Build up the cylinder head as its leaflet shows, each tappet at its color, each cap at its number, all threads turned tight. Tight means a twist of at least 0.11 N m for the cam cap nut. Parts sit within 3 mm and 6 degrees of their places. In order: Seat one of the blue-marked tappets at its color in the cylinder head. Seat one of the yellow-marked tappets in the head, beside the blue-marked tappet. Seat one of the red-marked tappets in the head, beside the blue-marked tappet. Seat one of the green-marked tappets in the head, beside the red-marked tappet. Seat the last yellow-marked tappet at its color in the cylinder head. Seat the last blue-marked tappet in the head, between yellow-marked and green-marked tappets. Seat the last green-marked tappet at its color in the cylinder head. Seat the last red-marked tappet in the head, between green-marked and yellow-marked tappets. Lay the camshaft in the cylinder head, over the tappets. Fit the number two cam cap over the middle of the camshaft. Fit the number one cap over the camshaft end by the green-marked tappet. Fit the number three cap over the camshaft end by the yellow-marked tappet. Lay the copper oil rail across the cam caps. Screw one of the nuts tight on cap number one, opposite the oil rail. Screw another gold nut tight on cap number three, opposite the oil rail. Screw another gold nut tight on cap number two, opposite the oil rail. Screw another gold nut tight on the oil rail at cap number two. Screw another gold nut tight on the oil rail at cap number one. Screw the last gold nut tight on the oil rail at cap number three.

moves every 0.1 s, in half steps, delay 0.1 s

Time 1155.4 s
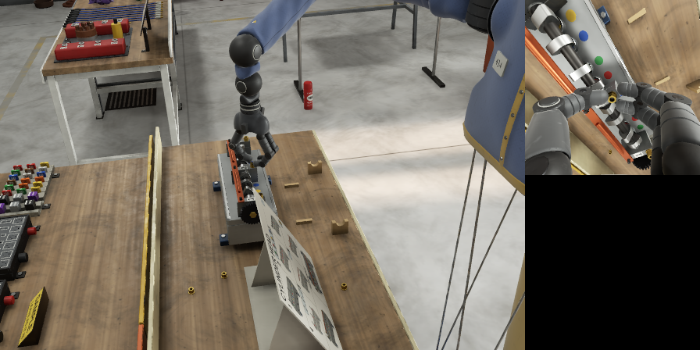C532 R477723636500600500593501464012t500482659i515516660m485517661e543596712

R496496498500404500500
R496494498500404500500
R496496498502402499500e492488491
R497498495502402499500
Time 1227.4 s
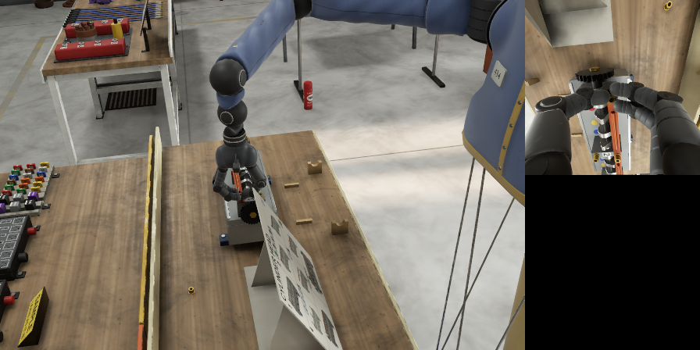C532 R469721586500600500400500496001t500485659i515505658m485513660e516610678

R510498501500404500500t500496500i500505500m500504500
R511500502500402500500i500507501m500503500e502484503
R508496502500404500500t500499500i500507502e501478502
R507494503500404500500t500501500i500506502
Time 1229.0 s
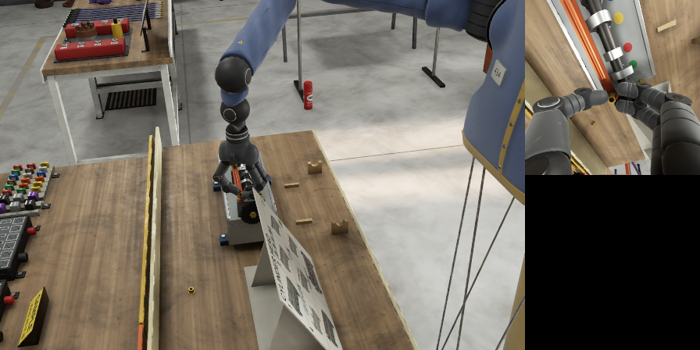C532 R470722590500600500597500478011t500482658i515516660m485516660e517594678

R494496499503404501500
R495496496501404502500
R497498495500404500500e496482486
R497496495500404500500
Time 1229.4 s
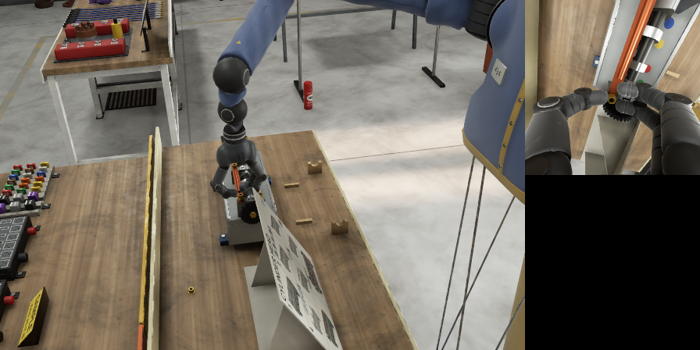C532 R468722590500600500588500548011t500482658i515516660m485516660e516589676

R497496492500404500500
R500498493502404499500e492480481
R500496493502404499500
R501494490500402500500
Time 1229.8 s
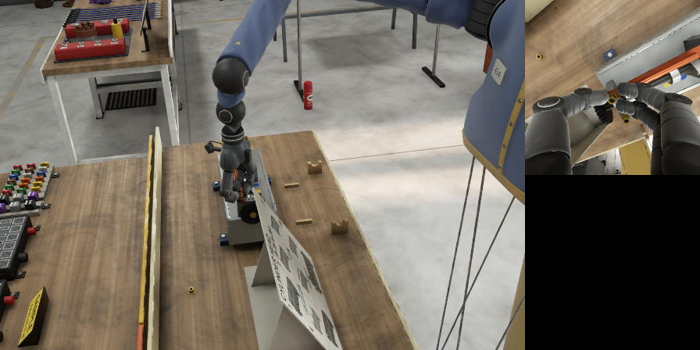C532 R467722589500600500534500594011t500482658i515516660m485516660e514584672

R503498491500400500500e497478481
R503496493500400500500e495472477
R503496491500400500500
R505496492500414500500
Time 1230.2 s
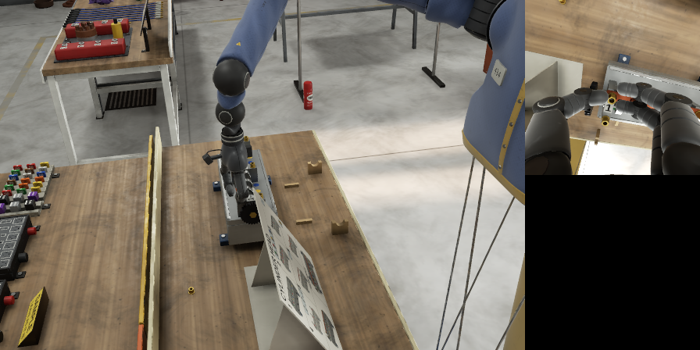C532 R467722588500600500461500592011t500482658i515516660m485516660e514578668

R505500497500454500500
R503496498
hold
hold
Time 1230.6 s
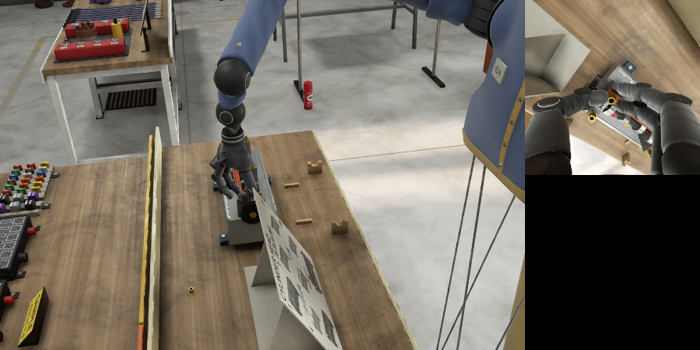C532 R467722587500600500429500570011t500482658i515516660m485516660e513575666

R502496499500504500500t500505500i500496500m500495500
R502496499500506500500e499520506
R502498499501510502500i500496500m500495500e500530512
R503498501501514502500t500499500i500496501m500499500e499532513
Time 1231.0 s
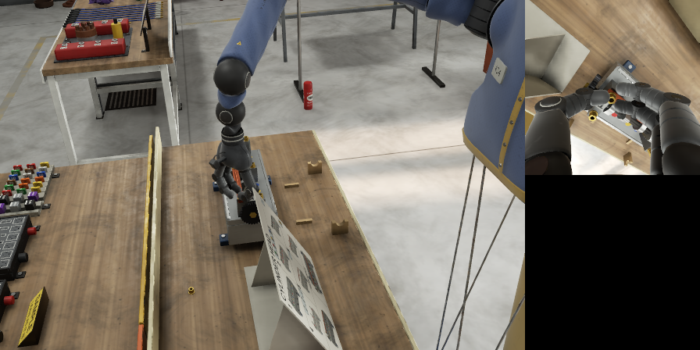C532 R467722587500600500430500572006t500485659i515513660m485513660e513576667

R501498502500522500500i500496500
R501498502500534500500i500495500m500500499
R502500503500560500500t500503498i500499499m500497499
R502496503500586500500t500506497i500499498m500495498
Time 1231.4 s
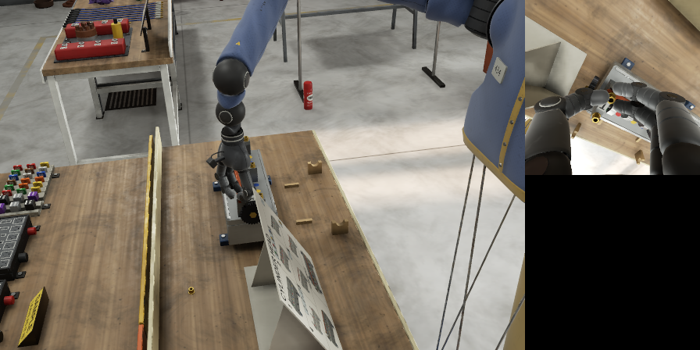C532 R467722587500600500444500583005t500484659i515509660m485513660e514580669

R503498505500598500500t500504498i500501499m500497499
R503498505498600501500t500504498m500496498e505528516
R504498507499600503500t500504498
R506498506501598502500t500505498i500499500m500495498
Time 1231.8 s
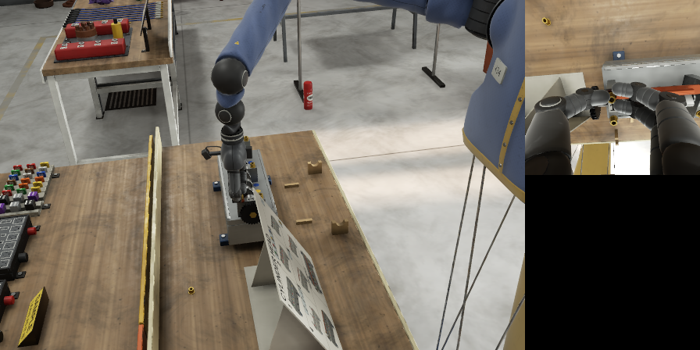C532 R467722589500600500509500600004t500484659i515508659m485513660e515586673

R508498505500596500500
R507498503500592500500t500506497i500498499m500494497e503522512
R508498502500590500500t500507496i500498499m500493497e501506504
R508498502500592500500i500498499
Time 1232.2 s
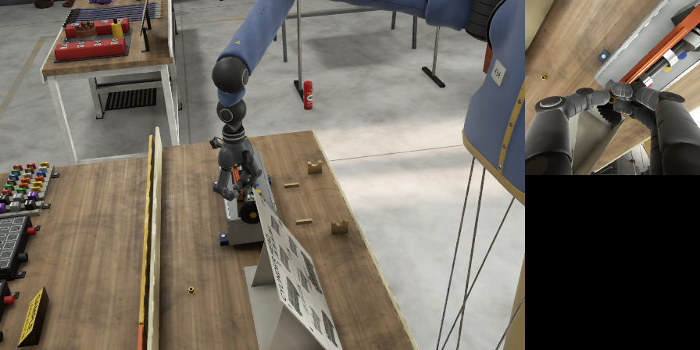C532 R468722590500600500573500569003t500485659i515508659m485513660e516591676

R510498501500594500500t500508495i500498499e503516508
R510498501500594500500i500498499m500492496e504520509
R511498498501596502500e504524509
R511498498501596502500e501524509
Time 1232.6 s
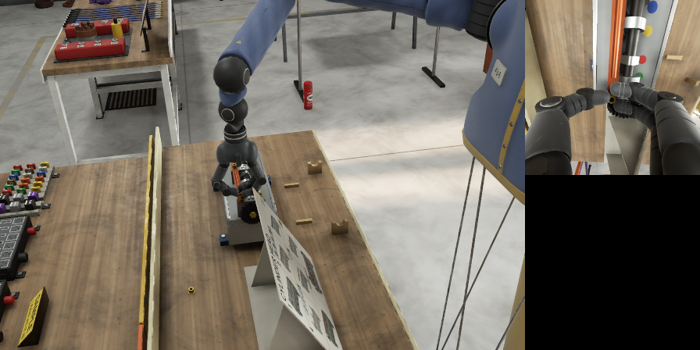C532 R469722590500600500600500506002t500485659i515505657m485513661e516593678

R509498496498596501500e500524507
R508500495498596501500e501522504
R509500492500596500500e501524502
R509498492500596500500e501526502
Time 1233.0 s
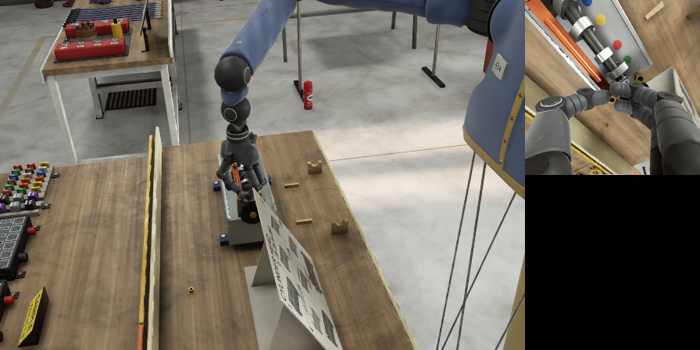C532 R470722590499600500578500438001t500485659i515505657m485513661e517597680

R506498491500596500500e498524501
R505498490500596500500e497520499
R503498491498596501500e499520498
R502498492498596501500e500524500
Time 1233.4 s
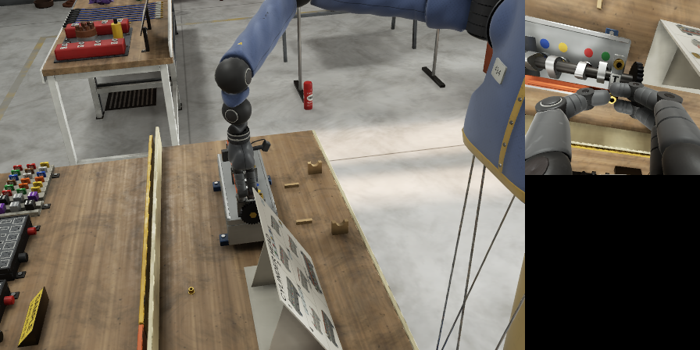C532 R471722588500600500517500402001t500485659i515505657m485513660e517601680

R501498490500596500500
R499500491500596500500t500508496m500490495
R497500492498596501500e500520500
R496498493498596501500e500516500
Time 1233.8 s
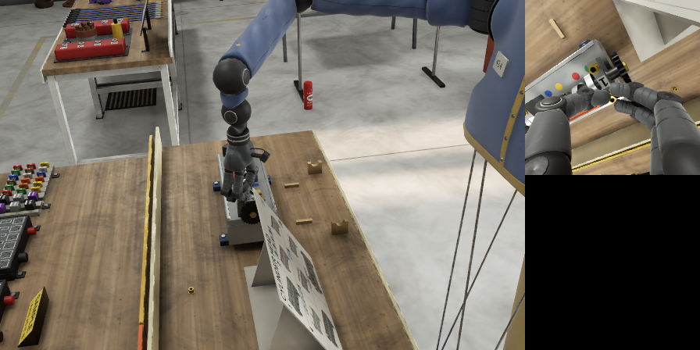C532 R471722587500600500448500415001t500486658i515505657m485514661e516606679

R497498495500596500500e499518498
R495498496500596500500
R495498496498596501500
R494498499498588501500e501514502
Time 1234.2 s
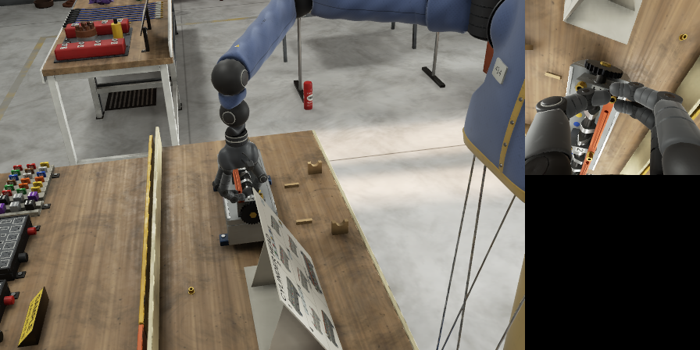C532 R470722586500600500405500470001t500486659i515505657m485514661e516609679

R497498499500552500500
hold
R502498499501502502500
hold
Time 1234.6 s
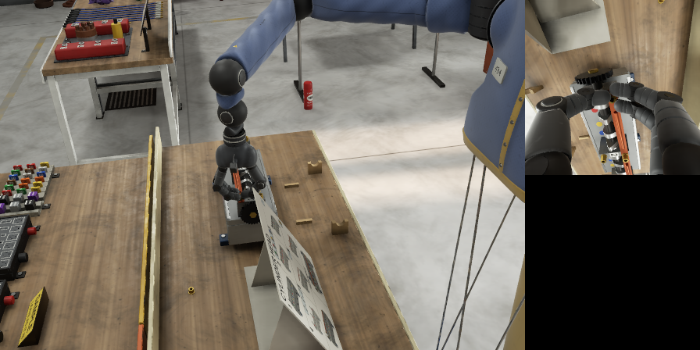C532 R469722586500600500401500512001t500486659i515505657m485514661e516611679

hold
R503498498500476500500t500505498m500493497e500484500
R504498499500452500500t500502499m500498499
R506498498500428500500t500499500i500501500m500501500e498484501
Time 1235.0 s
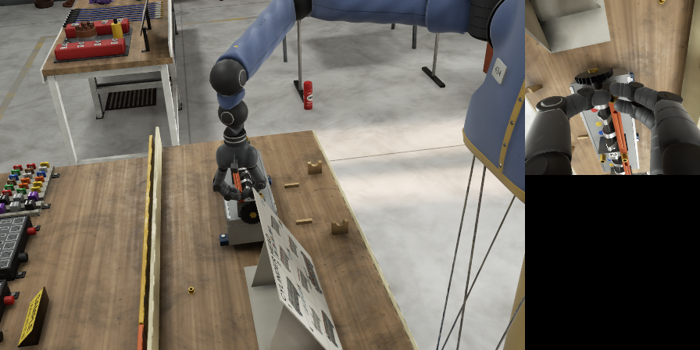C532 R469722586500600501400500506001t500486659i515505657m485514661e516609678

R509498499500412500500t500498500i500503500m500503500
R509498499500404500500t500496500i500504500m500504500
R508498502502402499500i500505500
R508494505502402499500i500507502m500501500e501480502
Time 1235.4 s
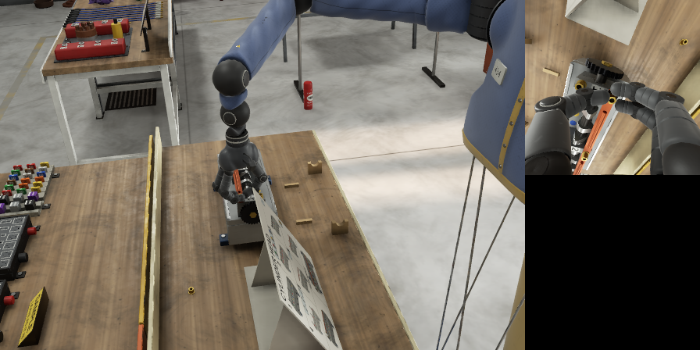C532 R470722586499600500415500448005t500484659i515507657m485516661e516606679

R509496503500404500500i500507503e501476502
R507496503500404500500t500500499e502482503
R505496504502404499500i500503501
R506500506502404499500t500501500
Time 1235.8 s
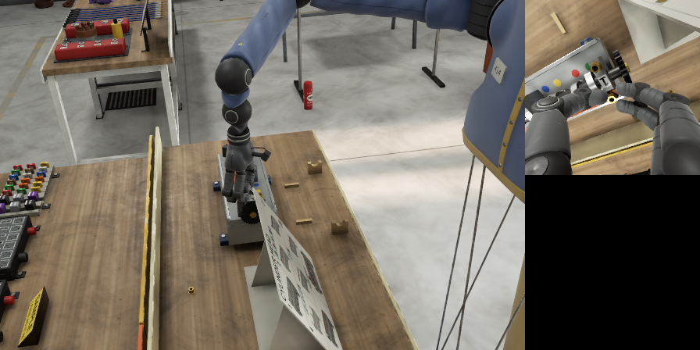C532 R471721587499600500472500404012t500482659i515514660m485517661e516601679

R501494504500404500500e501482502
R502498506502404499500
R499496506502404499500
R498498504500404500500e501486497
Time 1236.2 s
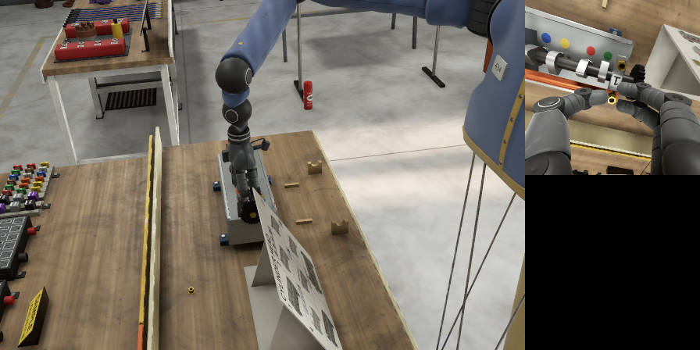C532 R471722589500600500542500409011t500482659i515516660m485517661e516598679

R498496504500404500500
R498496504500404500500
R496496501500404500500e499480491
R496496501502404499500
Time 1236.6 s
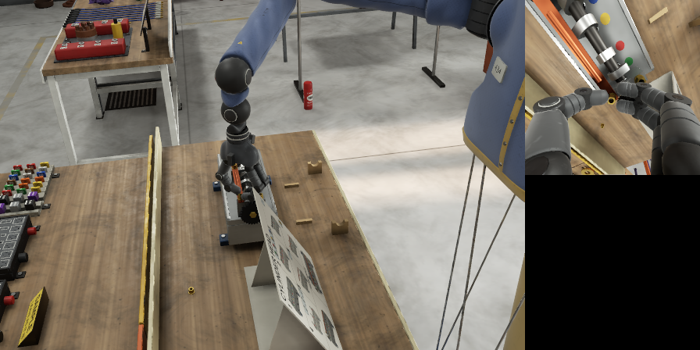C532 R470722590500600500592500460011t500482659i515516660m485517661e516594679

R496494498502404499500
R494494499500402500500e495480489
R496500498500402500500
R497496495500404500500
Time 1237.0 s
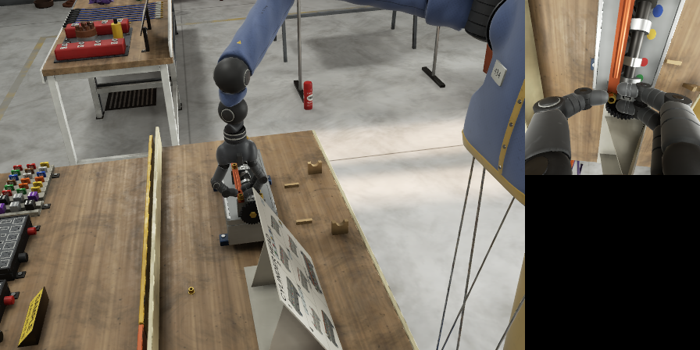C532 R469722590500600500595500531011t500482659i515516660m485517661e516589676

R498498494501404502500e496480483
R497496492501404502500
R498496494500404500500
R499496491500404500500e494478480
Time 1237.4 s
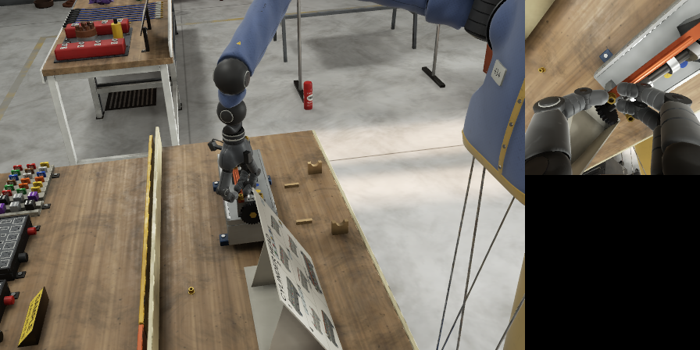C532 R467722590499600500550500586011t500482659i515516660m485517661e515584672

R500496493502402499500e492474477
R502496492502400499500
R503498491500400500500
R505498490500400500500e497474478
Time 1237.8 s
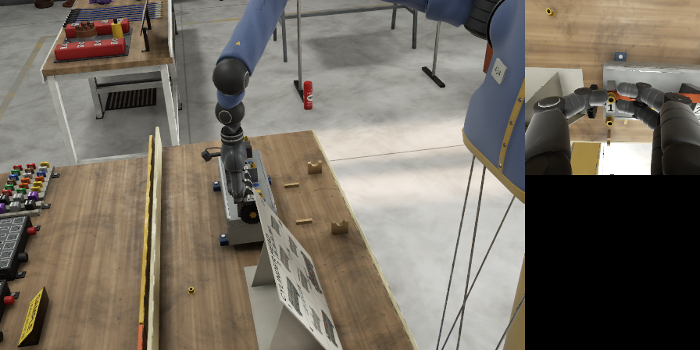C532 R467722588500600500479500598011t500482659i515516660m485517661e514578668

R506494494500416500500e497474478
R505496497500454500500
hold
hold
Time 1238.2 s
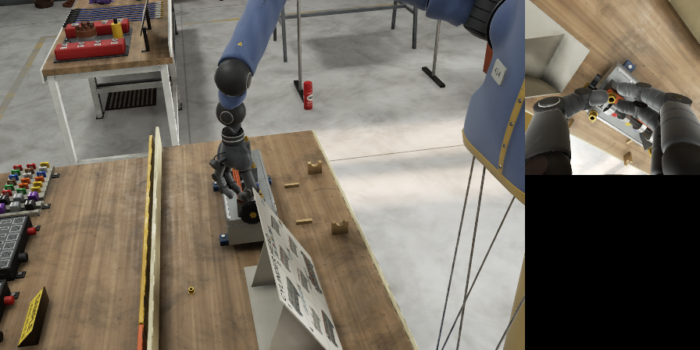C532 R467722587500600500429500570011t500482659i515516660m485517661e513572664

R502496499
hold
hold
R502496496
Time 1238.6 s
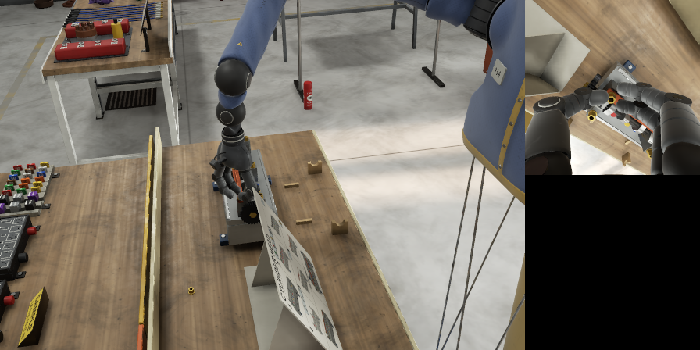C532 R467722587500600500429500570011t500482659i515516660m485517661e513573664

hold
R503496498
hold
hold
R502498499500504500500t500503500i500498501m500497500e498516504
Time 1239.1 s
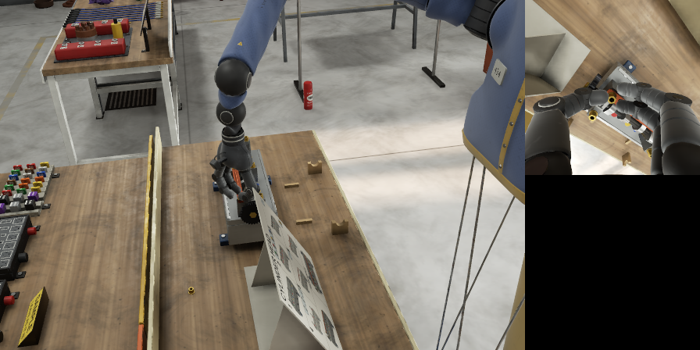C532 R467722587500600500429500570011t500482659i515516660m485517661e513573664

R502498499500508500500t500505500i500495501m500494500e498524511
R502498499500512500500t500505500i500495500e500530514
R502496499501518502500t500499500i500494500m500494500e500530514
R501498502500530500500t500500499i500498500m500498499
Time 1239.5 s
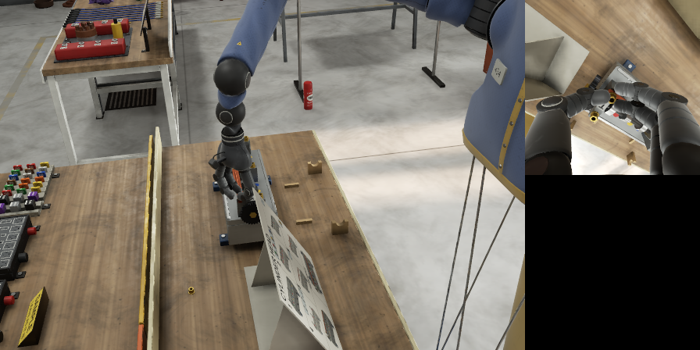C532 R467722587500600500434500575005t500485660i515511660m485513661e513576666

R502498503500544500500t500503498i500499499m500497498e499508503
R502500503500566500500t500506496i500498497m500496496
R502498503500586500500t500509495i500496497m500494497e500522512
R502498506500596500500
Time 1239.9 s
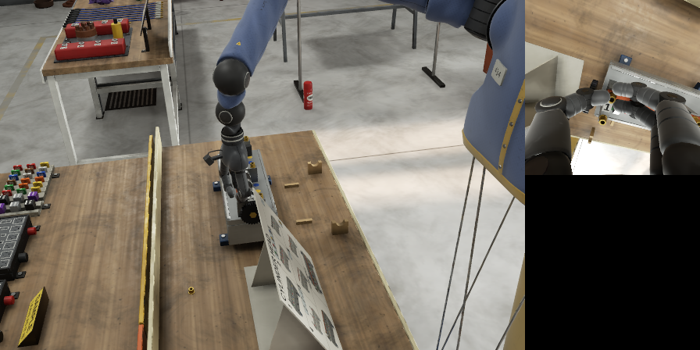C532 R467722588500600500469500595003t500485659i515509659m485513660e514579668

R504498507501600502500
R504498507501600502500m500492497e503530519
R506498506498598501500i500499500e505526518
R508498505498598501500m500492496e505526518
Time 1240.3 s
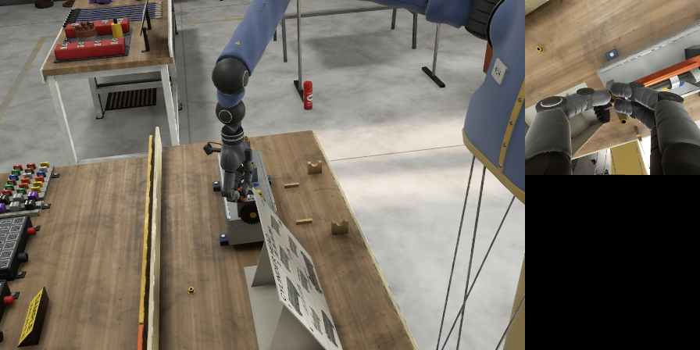C532 R467722589500600500542500591001t500485659i515506657m485513661e514584672

R509498503500596500500e505530516
R509498503500594500500e504528514
R511498502500594500500e503528512
R512498500500596500500e502526511
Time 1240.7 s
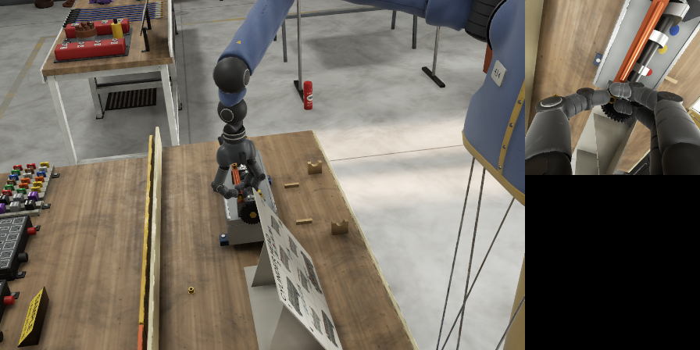C532 R468722590500600500591500540001t500485659i515505657m485513661e516589676

R512498500500594500500e502526511
R511498498500594500500e501526509
R511498495500594500500e502524506
R511498495500596500500e502524506
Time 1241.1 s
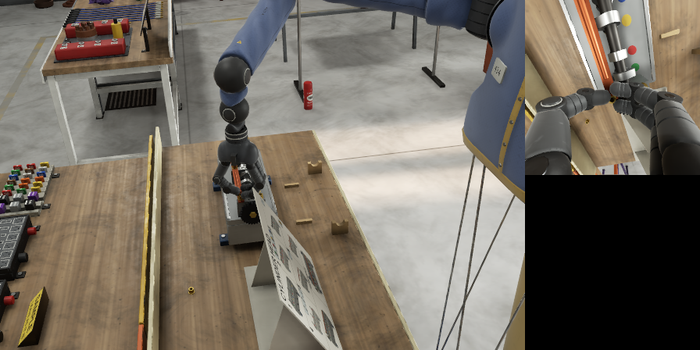C532 R470722590500600500596500470001t500485659i515505657m485513661e516594678

R510498493500594500500e501524504
R509498492500594500500e499522503
R508498490500594500500e499524503
R505500490500594500500e498524501
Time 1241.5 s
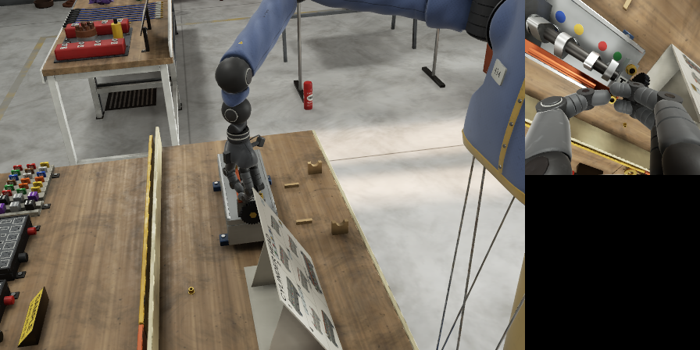C532 R471722589500600500553500415001t500486659i515505657m485513661e517598679

R503498491500594500500e497522499
R503498491501594502500e500522500
R501500490499596503500e499522498
R501500490498594501500e500524500
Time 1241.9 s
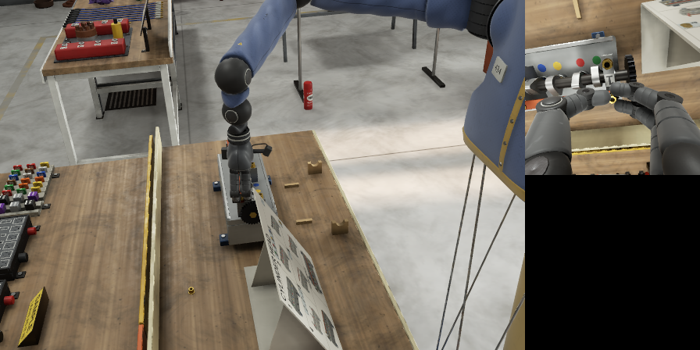C532 R471722588499600500485500401001t500486659i515505657m485514661e516602679

R499498491498594501500e499520498
R497500492500594500500e499522498
R496500493500596500500e499522498
R496498493498598501500e500522500
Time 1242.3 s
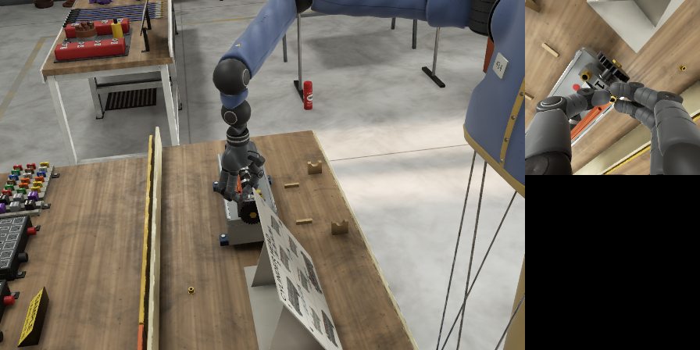C532 R470722587500600500424500435001t500486658i515505657m485514661e516606679

R495498496498598501500e501520502
R494500499498600501500
R497500499500574500500
R499498498500532500500
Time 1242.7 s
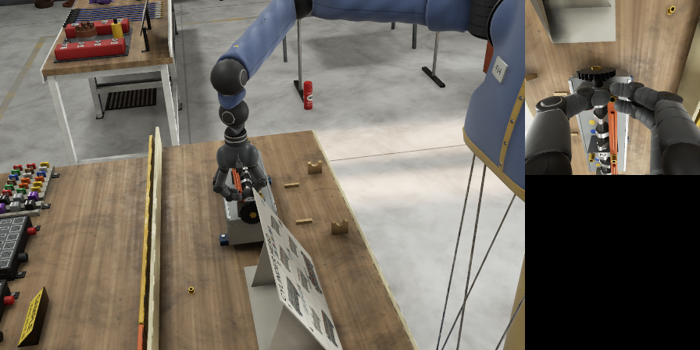C532 R469722586499600500400499502001t500486659i515505657m485514661e516610679

R502498499
R502498499500500500500
Rt500508496i500499500m500492497
R503498498500486500500t500504498m500496499e500488500
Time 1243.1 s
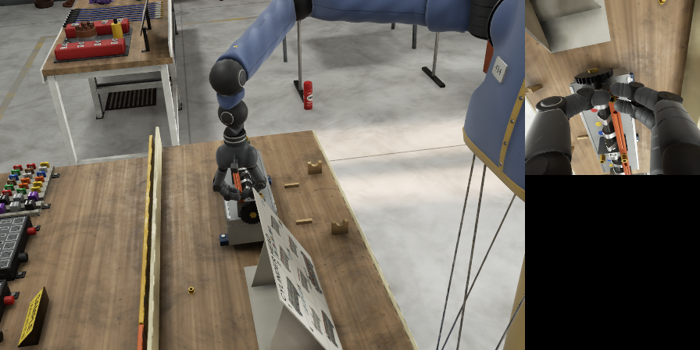C532 R469722586500600500401500510001t500486659i515505657m485513661e516611679

R504498499500464500500t500499500i500501500m500500501
R506500498500438500500t500498500i500502500m500502500e500484500
R509498499500418500500t500497500i500504500m500503500
R509496499500406500500t500496500i500505500m500505500
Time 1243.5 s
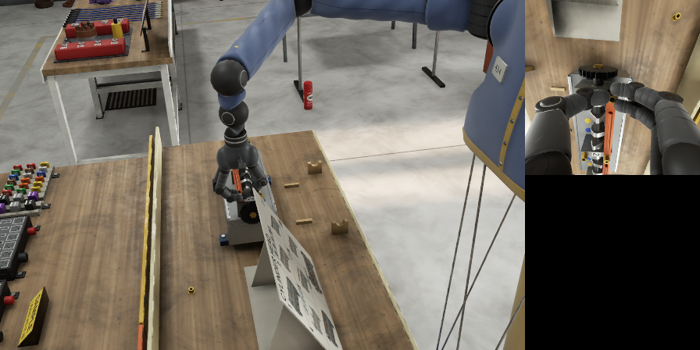C532 R469722586500600500403500477003t500484659i515506657m485514661e516608678

R510496501500404500500t500498500i500508501m500502500e501484502
R508496502502402499500i500507502m500500499e500480500
R507496503502402499500i500505502
R508500505502404499500
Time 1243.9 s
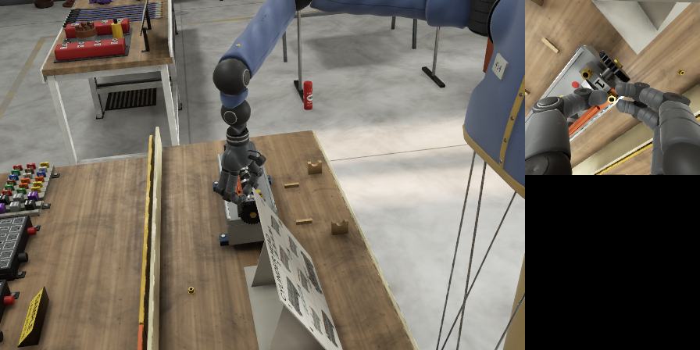C532 R471722587500600500442500418011t500482659i515514659m485517660e516603679

R503492505500404500500i500502501e502480503
R506498506500404500500
R503498505500404500500
R503498505502404499500e501484497
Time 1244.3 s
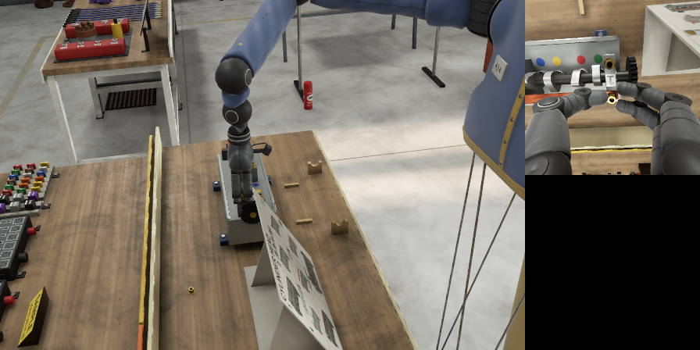C532 R471722588500600500511500401012t500482659i515516660m485517660e516600679

R499496506502404499500
R498496504500404500500e501482497
R498494504500402500500
R499498503502402499500
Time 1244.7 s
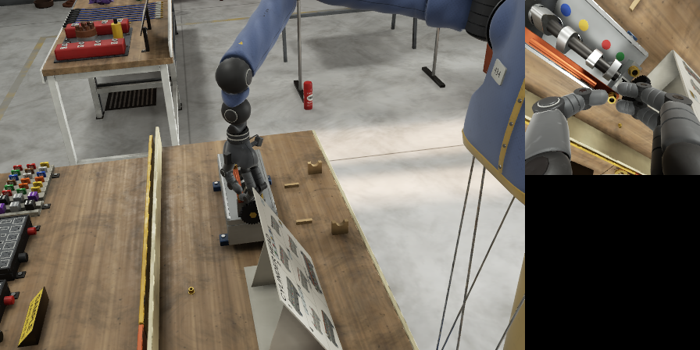C532 R471722590500600500574500433012t500482659i515516660m485517660e517596679

R497496502502404499500e496482491
R496496501500404500500
R494496499500404500500
R494496499501404502500e495480489
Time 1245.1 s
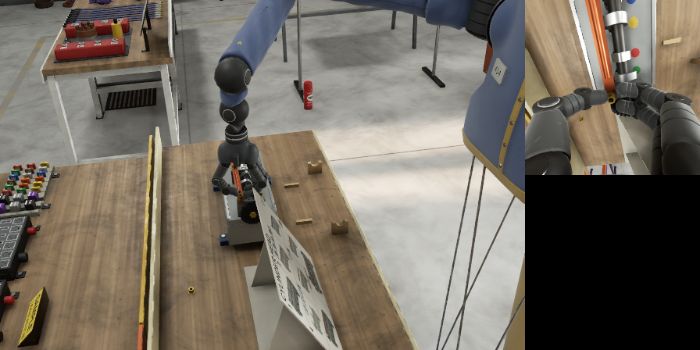C532 R469722590500600500600500500012t500482659i515516660m485517660e516591677

R496496498501404502500
R497498495500404500500
R497500495502404499500e494480483
R496494493500404500500
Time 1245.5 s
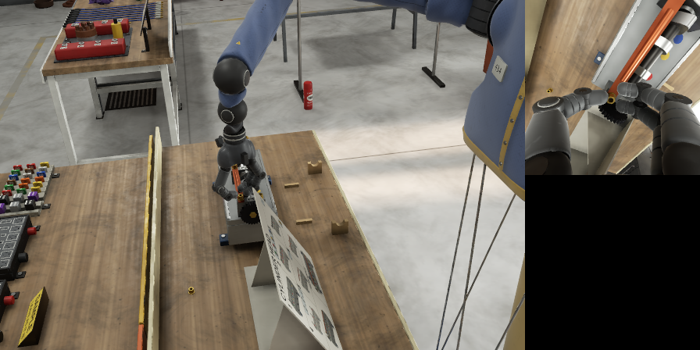C532 R468722590500600500576500566012t500482659i515516660m485517660e515587675

R500496493500402500500
R500498493500400500500e494478480
R499496491500400500500
R501496490502400499500
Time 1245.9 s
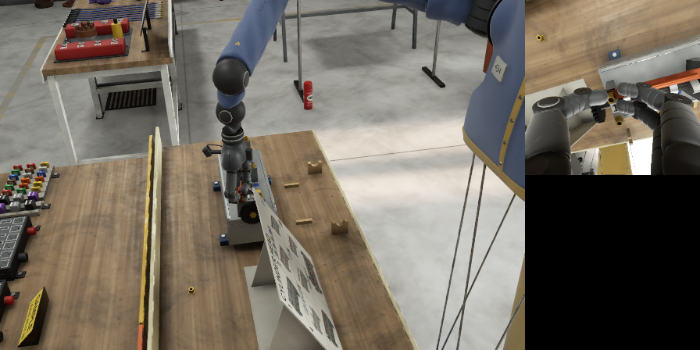C532 R467722589500600500511500599012t500482659i515516660m485517660e514581671

R505496492503400501500e494476476
R505496490500398500500e496472476
R506496494500406500500e497476481
R505496497500442500500
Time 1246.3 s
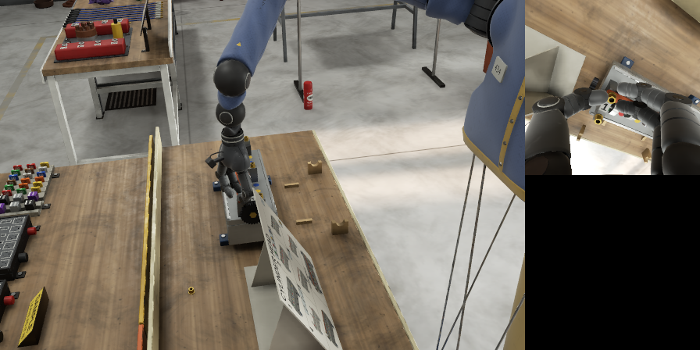C532 R467722587500600500440500580012t500482659i515516660m485517660e513574665

hold
hold
hold
R502496496500504500500t500505500i500496500m500496500e499514503
